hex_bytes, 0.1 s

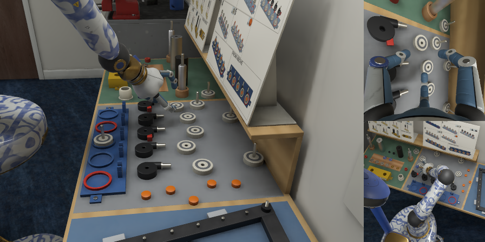R -40 408 875, 47 68 56, 88 -34 -32, 66, tips 0 -41 147, 35 20 147, -36 21 146. Base. Camera 479, 1 49 87, 100 -1 0

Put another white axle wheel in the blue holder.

8838558EA7C976F85A89A800800800800800800800800800800800800
